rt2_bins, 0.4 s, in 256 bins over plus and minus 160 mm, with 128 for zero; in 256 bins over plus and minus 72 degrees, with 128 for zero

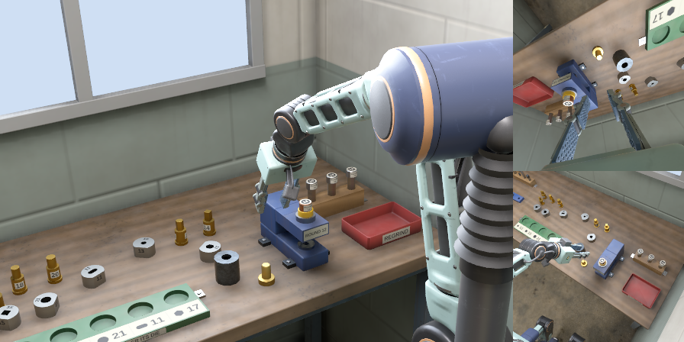R 571 -93 188, 52 -18 -84, 31 95 -1, 42. Base. Camera -434 692 862, 73 -54 -43, -61 -79 -4

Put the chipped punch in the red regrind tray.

0 133 67 127 127 125 121 177 128 128 128
